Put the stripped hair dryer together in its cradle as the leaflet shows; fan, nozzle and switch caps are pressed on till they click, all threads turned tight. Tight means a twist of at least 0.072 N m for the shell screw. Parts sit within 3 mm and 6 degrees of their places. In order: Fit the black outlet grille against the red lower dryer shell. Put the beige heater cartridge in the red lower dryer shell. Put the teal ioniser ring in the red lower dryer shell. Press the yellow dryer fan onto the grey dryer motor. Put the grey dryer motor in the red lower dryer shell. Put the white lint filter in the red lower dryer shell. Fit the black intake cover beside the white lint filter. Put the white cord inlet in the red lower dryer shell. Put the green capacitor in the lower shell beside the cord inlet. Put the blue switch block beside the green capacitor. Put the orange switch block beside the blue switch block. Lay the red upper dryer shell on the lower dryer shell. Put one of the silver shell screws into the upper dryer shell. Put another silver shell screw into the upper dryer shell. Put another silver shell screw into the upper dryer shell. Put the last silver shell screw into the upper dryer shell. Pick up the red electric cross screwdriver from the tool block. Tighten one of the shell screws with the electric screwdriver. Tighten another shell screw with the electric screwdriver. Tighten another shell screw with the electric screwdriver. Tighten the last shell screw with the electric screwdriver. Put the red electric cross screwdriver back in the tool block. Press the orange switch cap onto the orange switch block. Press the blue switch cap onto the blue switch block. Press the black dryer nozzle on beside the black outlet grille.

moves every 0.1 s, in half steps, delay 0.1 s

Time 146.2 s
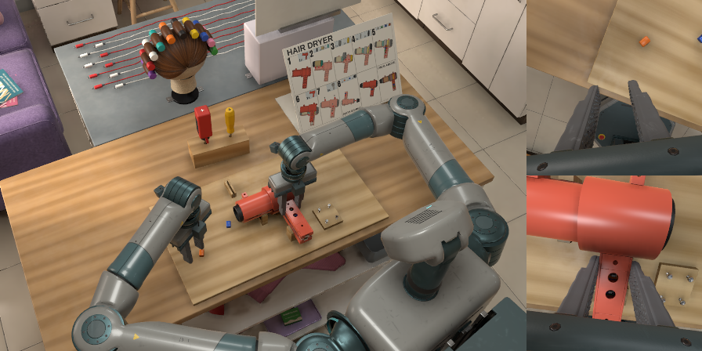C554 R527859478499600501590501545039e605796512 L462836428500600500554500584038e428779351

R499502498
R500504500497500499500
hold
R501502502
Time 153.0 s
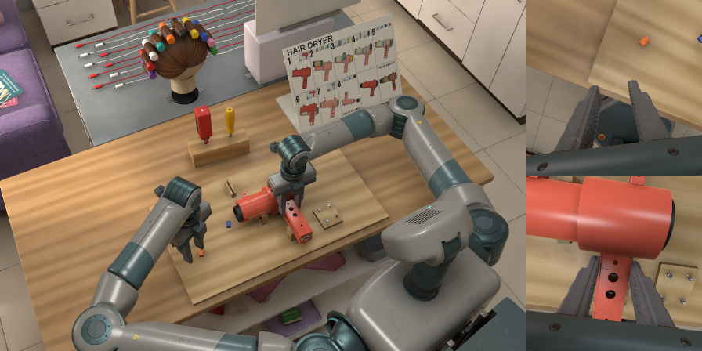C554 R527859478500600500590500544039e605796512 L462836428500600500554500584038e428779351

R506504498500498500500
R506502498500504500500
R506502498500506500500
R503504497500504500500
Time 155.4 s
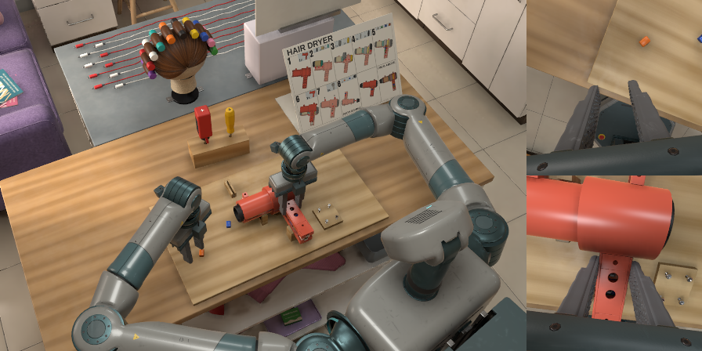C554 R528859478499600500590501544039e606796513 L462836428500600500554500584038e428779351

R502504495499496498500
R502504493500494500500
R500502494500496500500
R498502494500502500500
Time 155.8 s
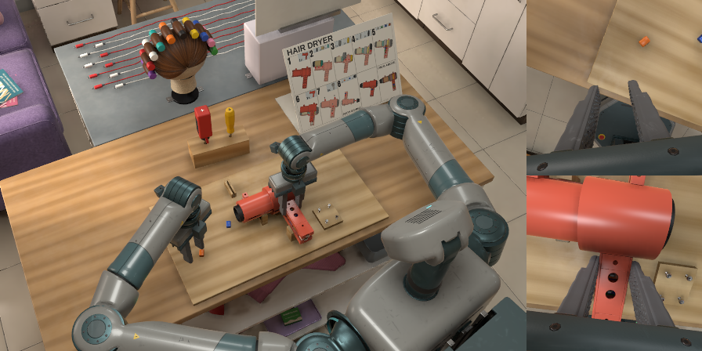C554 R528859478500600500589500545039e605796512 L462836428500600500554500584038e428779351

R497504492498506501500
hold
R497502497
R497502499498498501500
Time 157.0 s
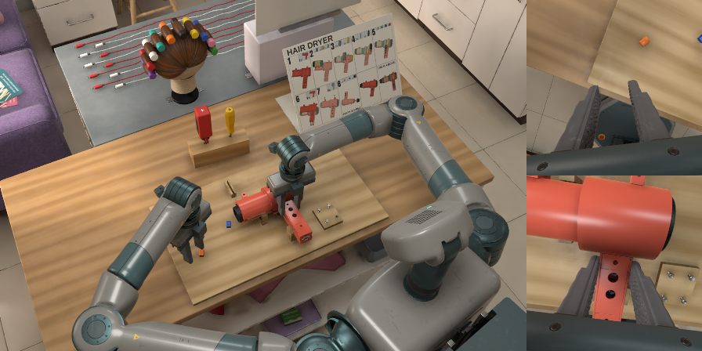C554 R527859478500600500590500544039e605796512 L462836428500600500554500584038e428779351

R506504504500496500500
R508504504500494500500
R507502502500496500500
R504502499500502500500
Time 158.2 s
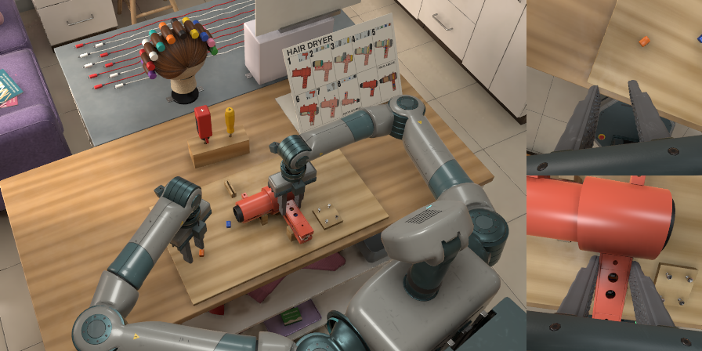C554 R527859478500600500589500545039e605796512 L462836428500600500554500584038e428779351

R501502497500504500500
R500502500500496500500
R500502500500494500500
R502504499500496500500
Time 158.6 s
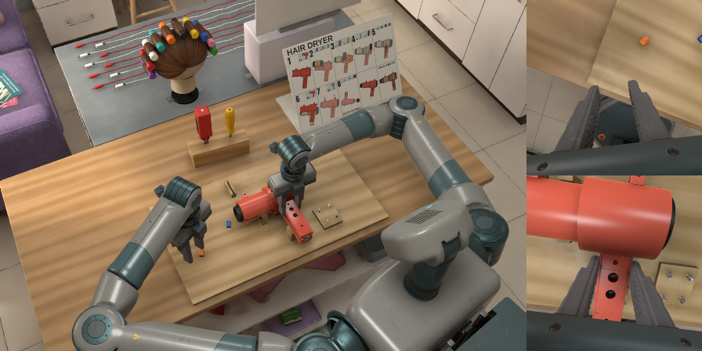C554 R527859478500600500589500545039e605796512 L462836428500600500554500584038e428779351

R501504497500502500500
R502502499500506500500
R504502499
R504502501500500500500
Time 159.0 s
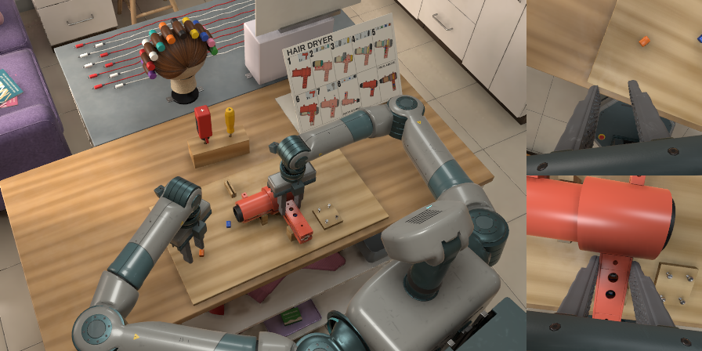C554 R527859478500600500590500544039e605796512 L462836428500600500554500584038e428779351

R504504499500494500500
hold
R506504498500500500500
R506502498500506500500
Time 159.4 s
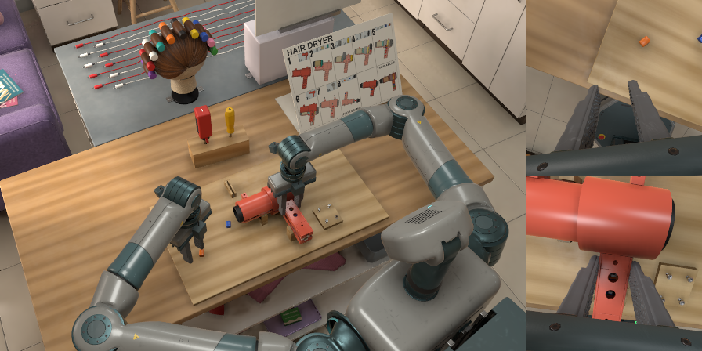C554 R527859478500600500589500545039e605796512 L462836428500600500554500584038e428779351

hold
R504504499500500500500
R504504499500494500500
R501504497
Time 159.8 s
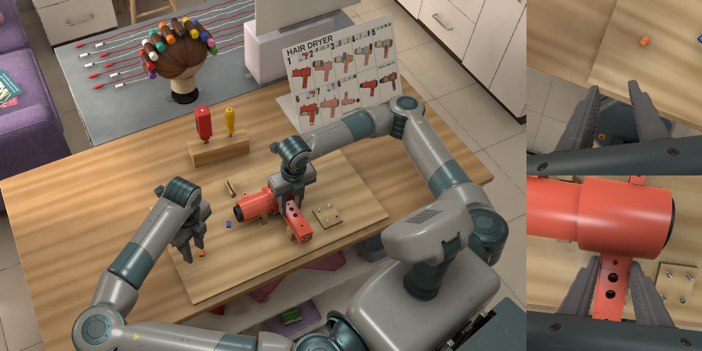C554 R527859478500600500590500544039e605796512 L462836428500600500554500584038e428779351

R501502497500498500500
R501502497500506500500
R500504500
R500504500498502501500
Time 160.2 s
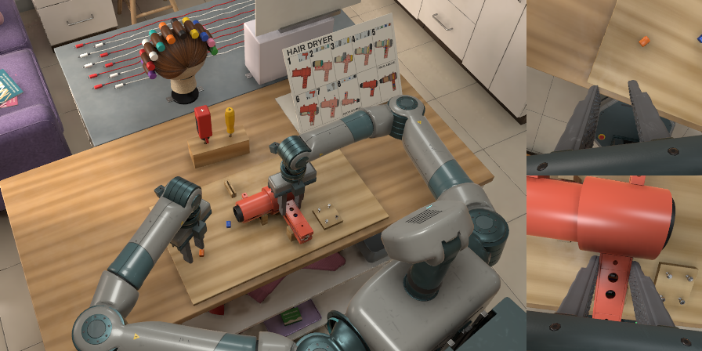C554 R527859478500600500590500544039e605796512 L462836428500600500554500584038e428779351

R497502499498496501500
R500502500498494501500
R502502499500496500500
R503504501500504500500
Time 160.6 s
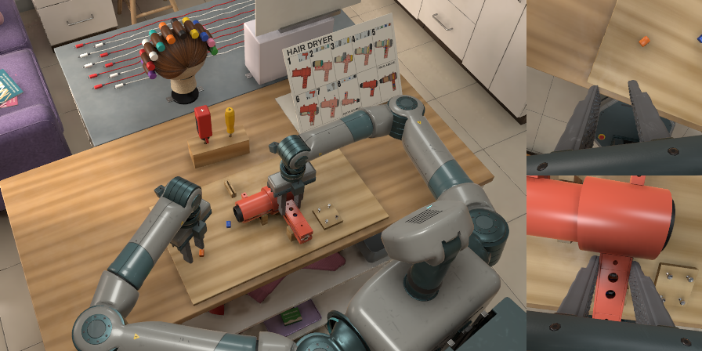C554 R527859478500600500589500545039e605796512 L462836428500600500554500584038e428779351

R504502501500506500500
R504502501500504500500
R506504498500498500500
R508504499500494500500
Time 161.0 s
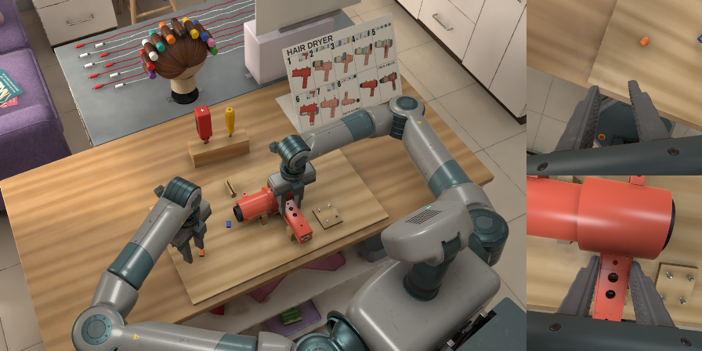C554 R527859478500600500590500544039e605796512 L462836428500600500554500584038e428779351

hold
R508502497500502500500
R505502496500506500500
hold
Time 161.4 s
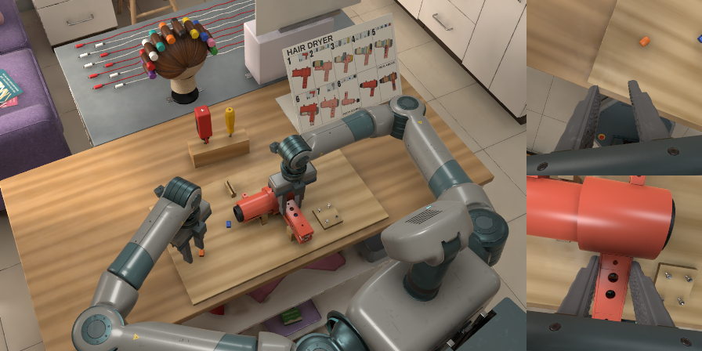C554 R528859478499600500590501544039e606796512 L462836428500600500554500584038e428779351

R503504497
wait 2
R504500499500500500500
R504496499500498500500
hold
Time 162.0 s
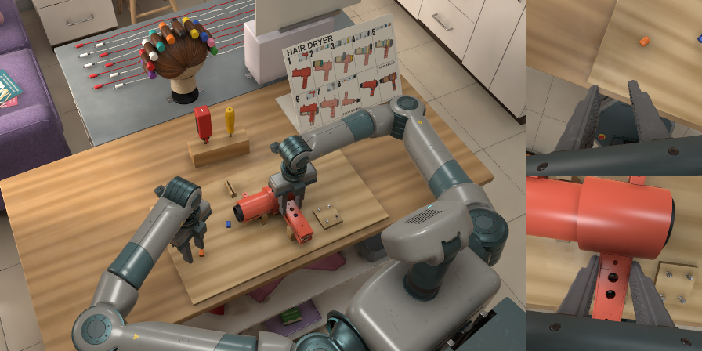C554 R528859478499600500590500544039e606796512 L462836428500600500554500584038e428779351

R502494499
R500496500503500501500
hold
R499496498503500503500
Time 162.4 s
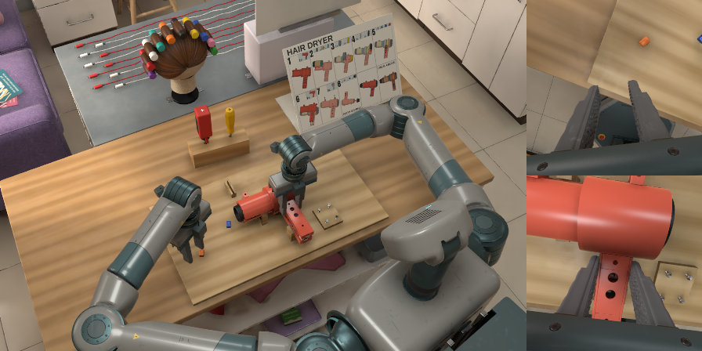C554 R528859478500600500590500544039e605796512 L462836428500600500554500584038e428779351

R499496498503500503500
hold
hold
hold
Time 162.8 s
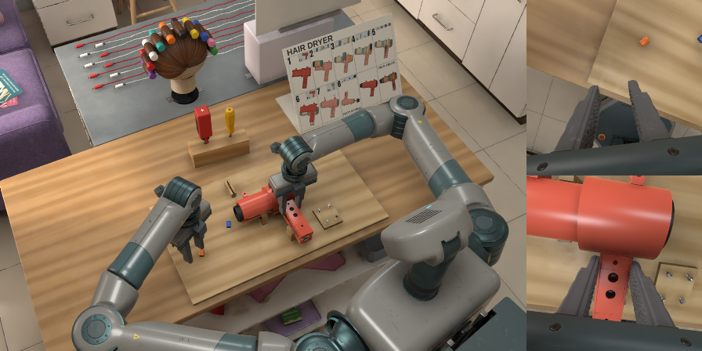C554 R527859478498600502590501544039e605796512 L462836428500600500554500584038e428779351

R501500502
R501500502503500501500
hold
R500500500
hold
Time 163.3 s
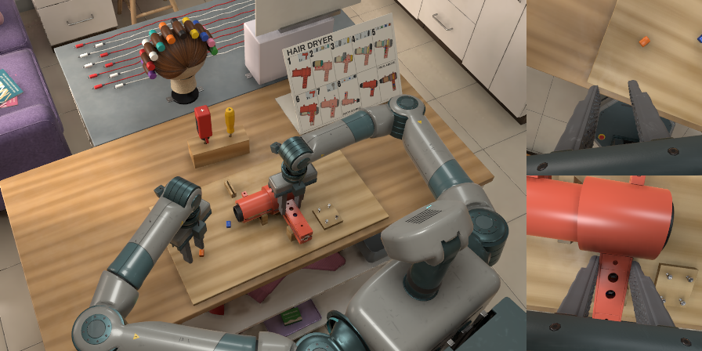C554 R527859478498600503590501544039e605796512 L462836428500600500554500584038e428779351

hold
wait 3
R504498499
hold
R504500499
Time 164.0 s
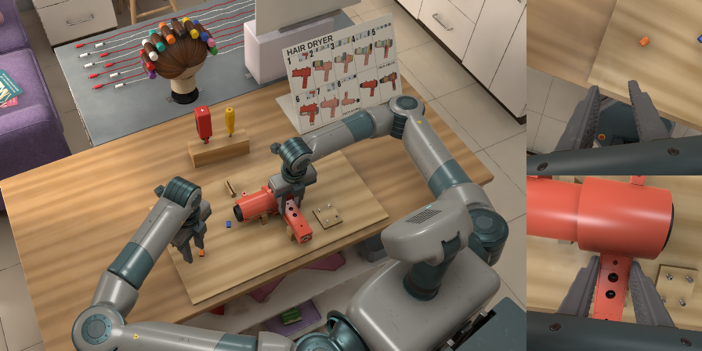C554 R527859478498600503590501544039e605796512 L462836428500600500554500584038e428779351

hold
R502502499
R502504499
R502506499
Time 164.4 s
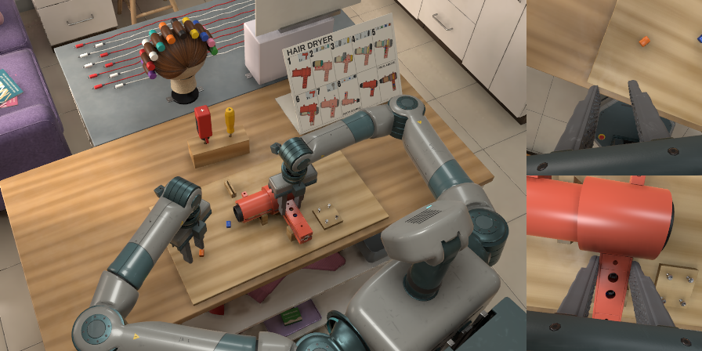C554 R527859478498600503590501544039e605796512 L462836428500600500554500584038e428779351

R502510499
R502510499
R502510499
R504510499
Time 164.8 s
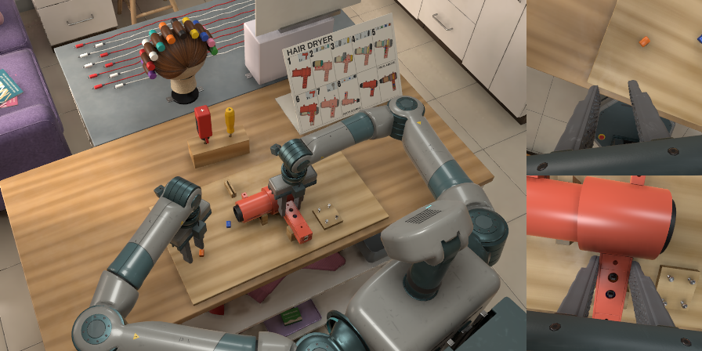C554 R527861478498600503590501544039e605797512 L462836428500600500554500584038e428779351

R502508499
hold
hold
R502498499
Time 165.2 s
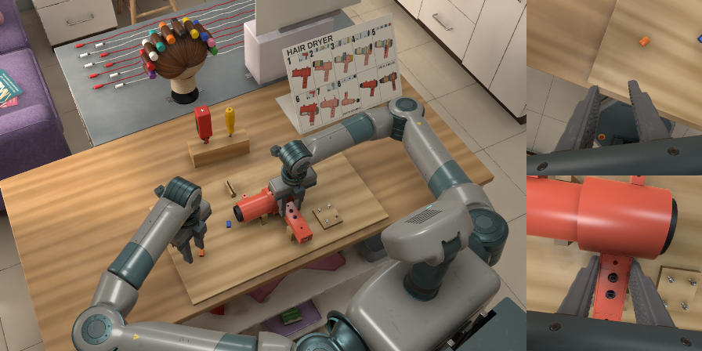C554 R527862478498600503590500544039e605798512 L462836428500600500554500584038e428779351

hold
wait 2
R502498499500500500517
R502500499
hold
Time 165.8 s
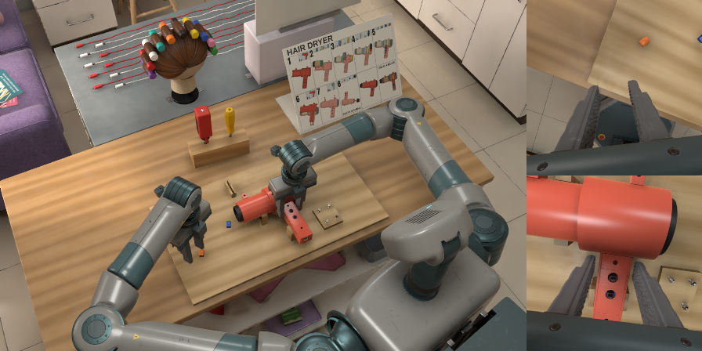C554 R527862478498600503590500544056e605798512 L462836428500600500554500584038e428779351

hold
R501500497
hold
R501498497
R504480499
R504460501500500500493
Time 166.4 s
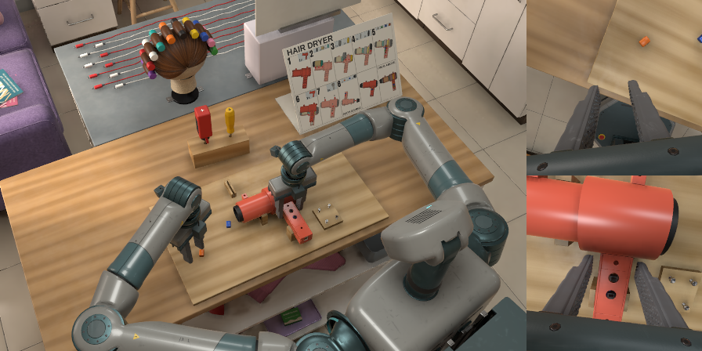C554 R527862478498600503590500544056e605798512 L462836428500600500554500584038e428779351

R518438504498500501500
R539428507497500499487
R570448518
R600480524497500497490
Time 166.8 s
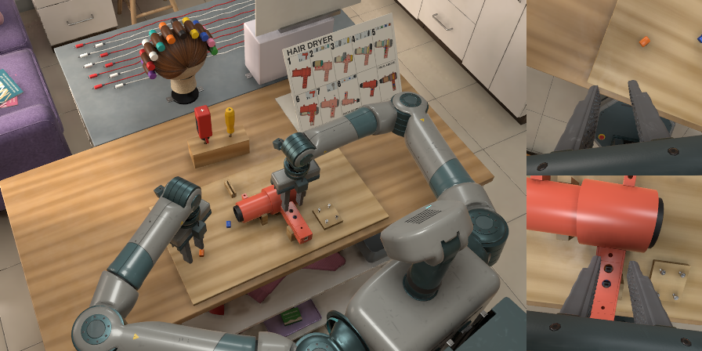C554 R531853479498600502590501544036e609792514 L462836428500600500554500584038e428779351

R616516529495500498500
R614538528495500498500
R588548520
R555552510
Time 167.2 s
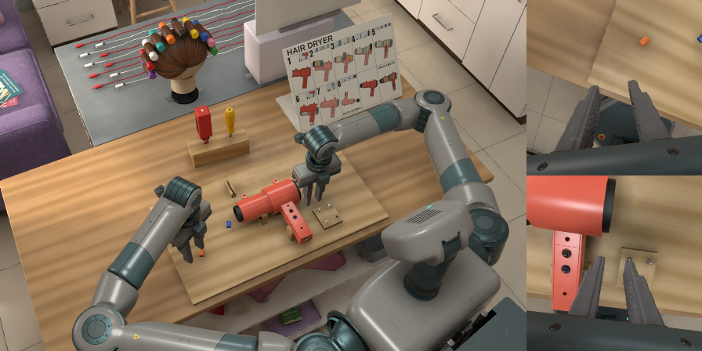C554 R547857484499600500590501544026e626795515 L462836428500600500554500584038e428779351

R527540503
R511524500499500498500
hold
R502502499
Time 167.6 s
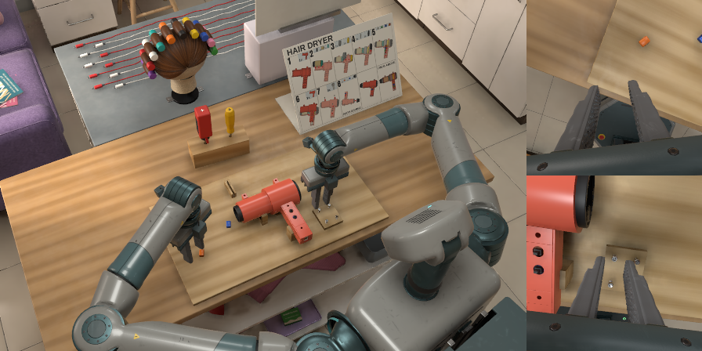C554 R550862484500600500590500544026e630798515 L462836428500600500554500584038e428779351

hold
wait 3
R501518497
R499536498
R500550500
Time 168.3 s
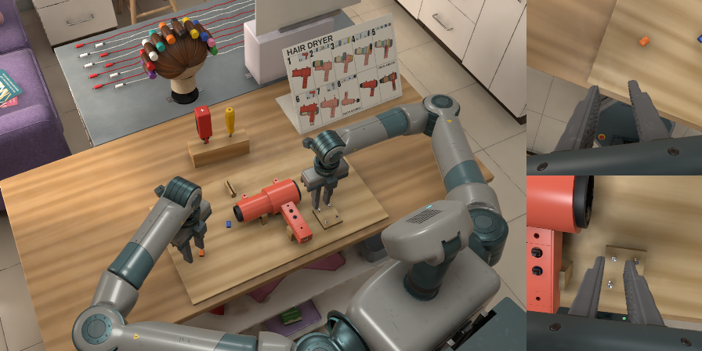C554 R551863484500600500590500544026e630799515 L462836428500600500554500584038e428779351

R500548500
R502534499
hold
hold
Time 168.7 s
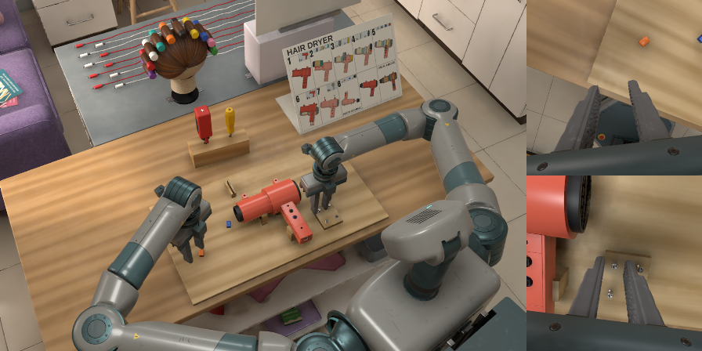C554 R550870484500600499590500544026e630803514 L462836428500600500554500584038e428779351

hold
hold
R502498499500500500474
hold
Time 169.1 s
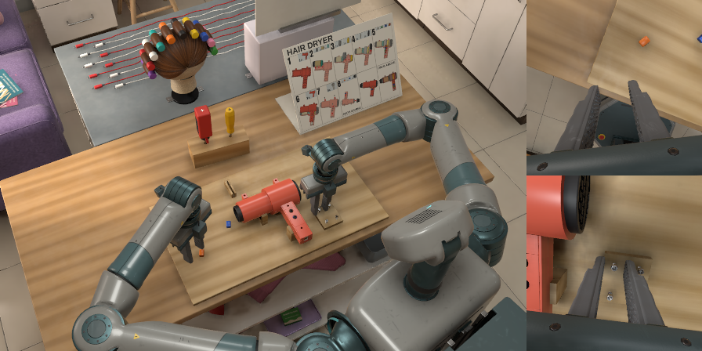C554 R550870484500600500590500544024e630803514 L462836428500600500554500584038e428779351

hold
hold
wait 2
R499474498
R498446494
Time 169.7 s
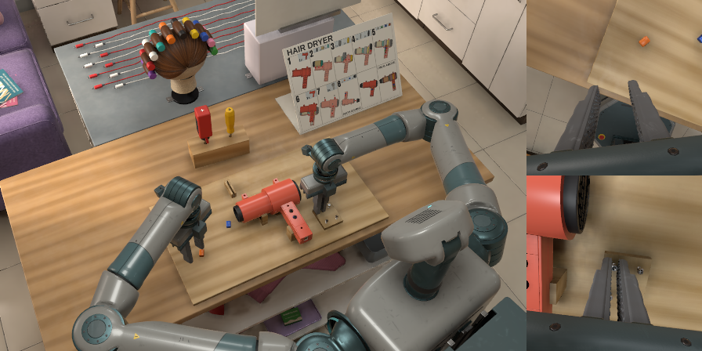C554 R551870484500600499590500544008e630802514 L462836428500600500554500584038e428779351

R489410481
R478388461e451438507
R460388436e420436503
R446402413
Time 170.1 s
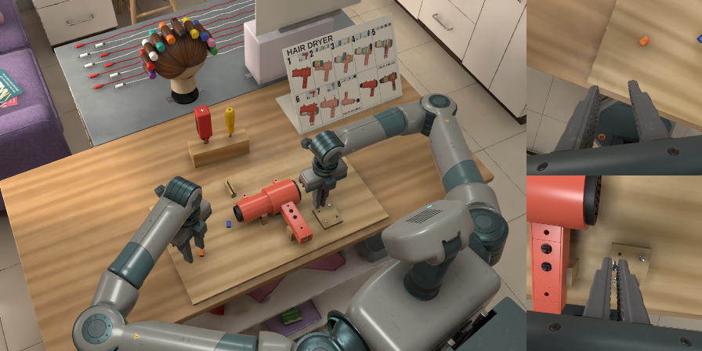C554 R548856480500600500590500544008e625795515 L462836428500600500554500584038e428779351

R433436394
R429470389
R445504411500500500500
R467528442
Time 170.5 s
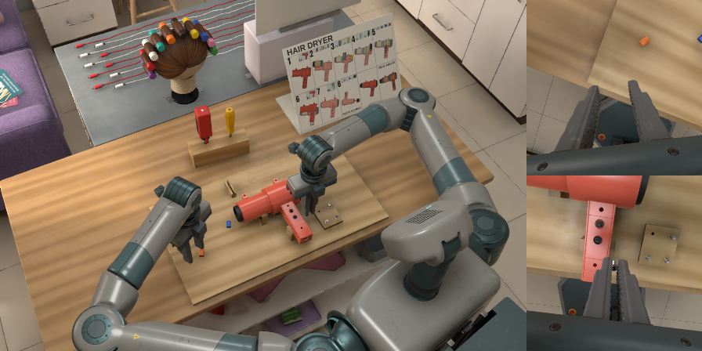C554 R537849465501600500590499544008e606791513 L462836428500600500554500584038e428779351

R486530471
hold
hold
hold
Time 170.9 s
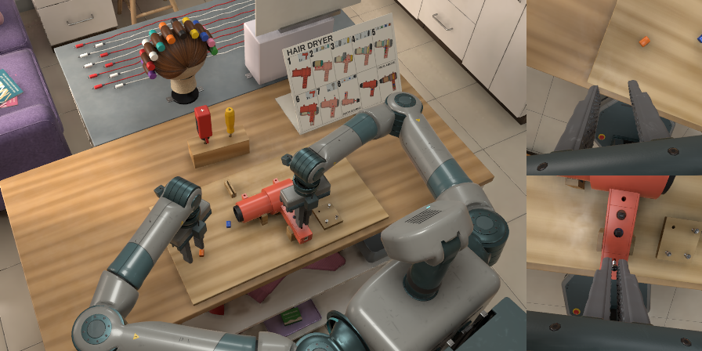C554 R535852462500600500590500544008e603793512 L462836428500600500554500584038e428779351

hold
hold
R502502499
R504506499
R504510499
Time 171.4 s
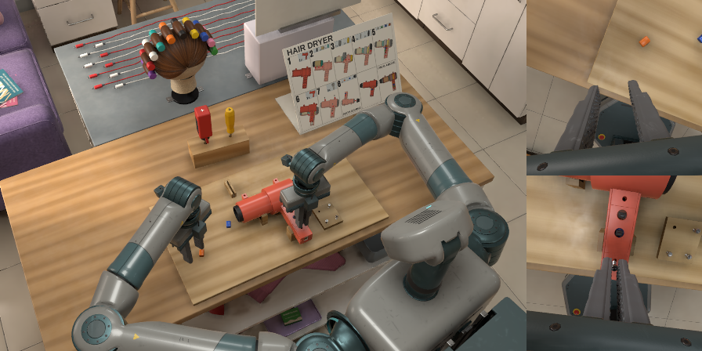C554 R535853462500600500590500544008e603794512 L462836428500600500554500584038e428779351

R504512499
R504512499
R502512499
R502512499
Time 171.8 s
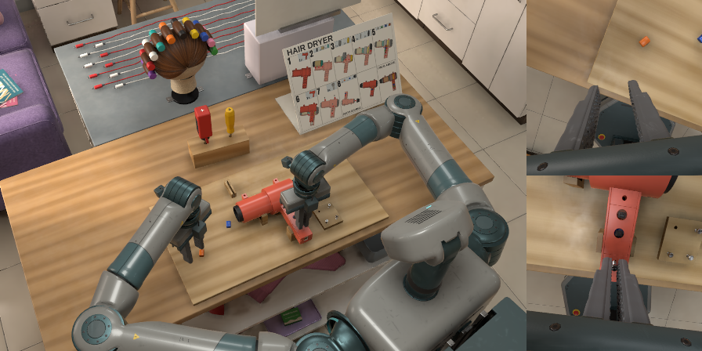C554 R535855461500600500590500544008e603795512 L462836428500600500554500584038e428779351

R502512499
R502512499
R502512499
R502510499
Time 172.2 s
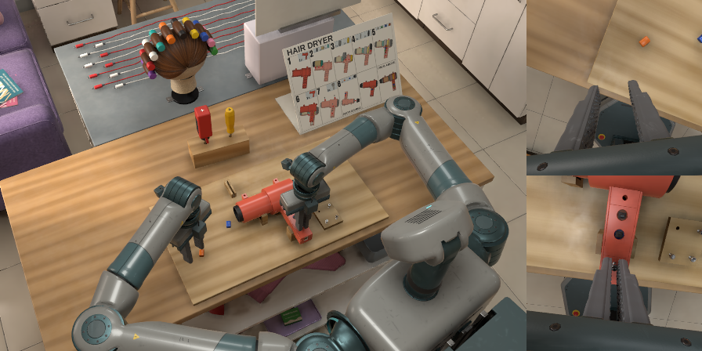C554 R535857461500600500590500544008e603796512 L462836428500600500554500584038e428779351

hold
hold
hold
hold
R502500499500500500513
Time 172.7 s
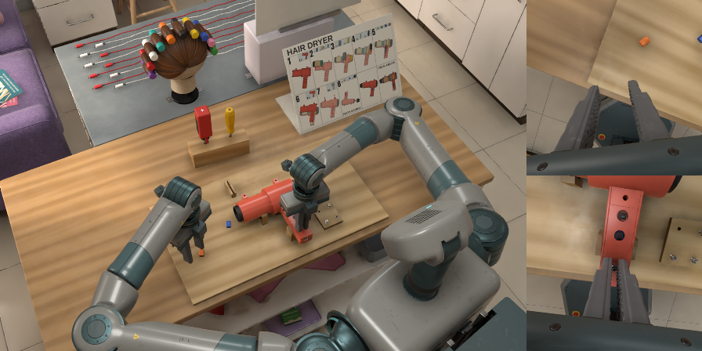C554 R535858461500600500590500544008e603797512 L462836428500600500554500584038e428779351

R502498499
hold
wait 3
R504488499
R504470499
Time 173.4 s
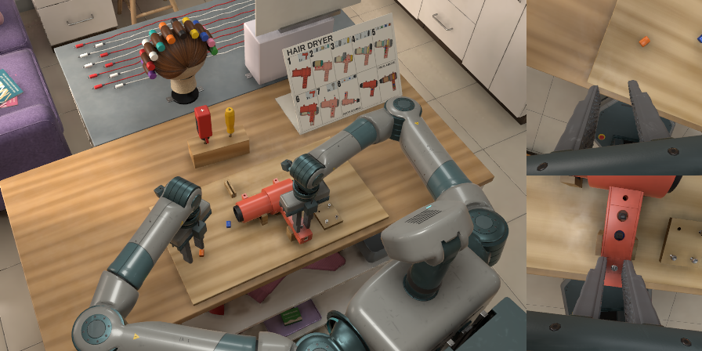C554 R535858462500600500590500544021e603797512 L462836428500600500554500584038e428779351

R518460509
R542464523
R569480539500500500503
R593498552
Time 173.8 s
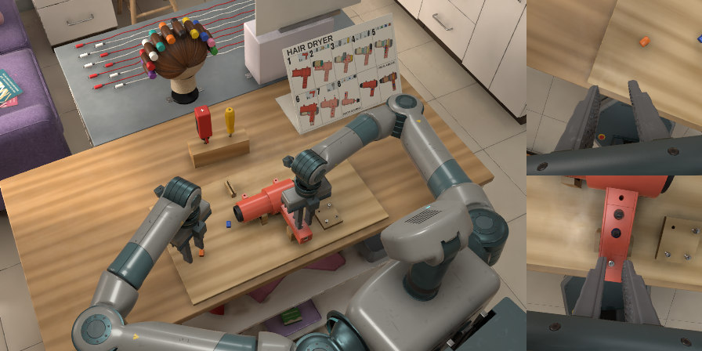C554 R538853463500600500590500544021e608794513 L462836428500600500554500584038e428779351

R600518554
R593534552e618516509
R571544539e591516504
R545546524e559520500
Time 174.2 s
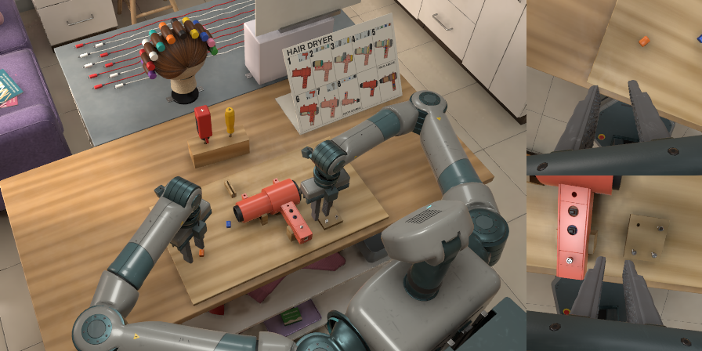C554 R552856471500600500590500544024e626795515 L462836428500600500554500584038e428779351

R523538511
hold
hold
hold
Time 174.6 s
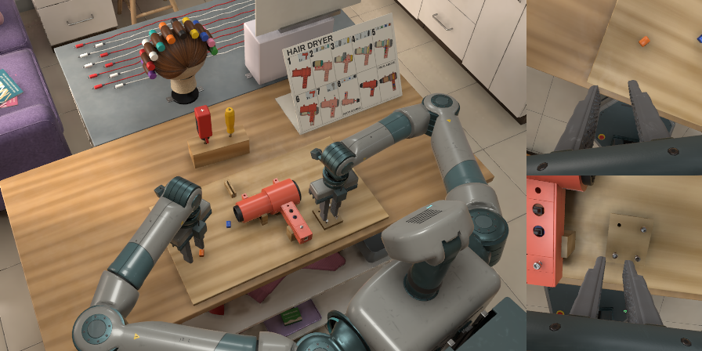C554 R556861474500600500590500544024e630798515 L462836428500600500554500584038e428779351

hold
hold
R501520497
R501538497
R501552497
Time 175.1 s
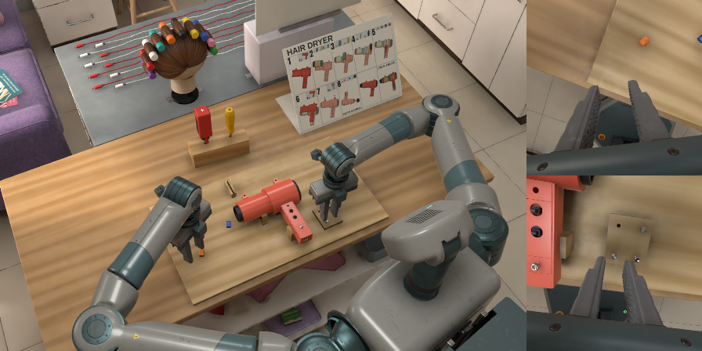C554 R556863473500600500590500544024e630799515 L462836428500600500554500584038e428779351

R502550499501498502500
R502536499
hold
hold
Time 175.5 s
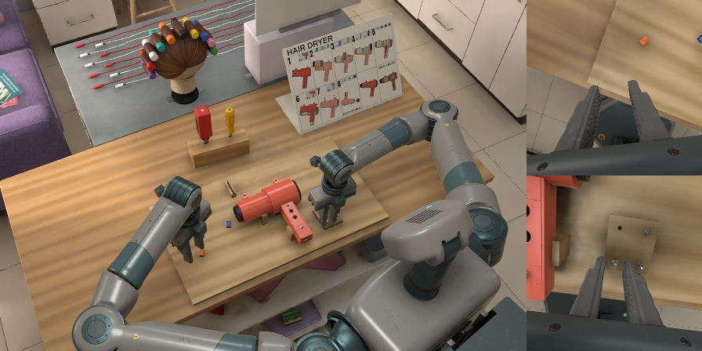C554 R556870473500600500589500545024e630803514 L462836428500600500554500584038e428779351

hold
hold
R502500499500500500476
hold
